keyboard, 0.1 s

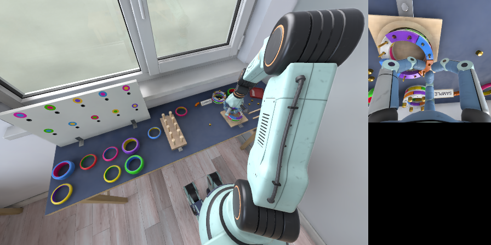R 273 604 477, -8 100 -2, -99 -8 8, 12, tips 0 -17 133, 10 7 131, -11 6 131. Base. Camera 640, 0 83 56, 100 0 0

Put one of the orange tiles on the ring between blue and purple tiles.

> x12 thumb 0 -4 2 index 0 3 1 middle 0 3 1
